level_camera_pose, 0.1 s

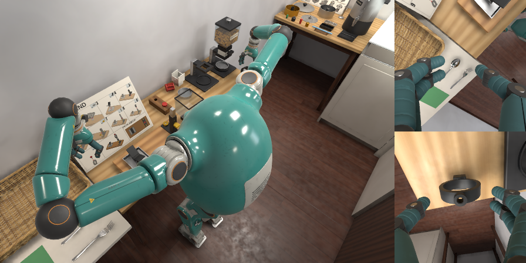R 365 952 1294, -1 100 1, -63 -1 78, 90, tips 0 -54 146, 12 53 147, -12 53 147. L -365 756 479, 0 100 1, 100 0 -9, 44, tips 0 31 146, 12 -30 147, -12 -30 147. Base. Camera 1059, 3 79 62, 100 -4 0
R591738574499600501437499578090t500500500i500500500m500500500 L409689370500600501600500491044t500500500i500500500m500500500 B500500500

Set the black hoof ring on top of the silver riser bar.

R591744573499600501436499577091
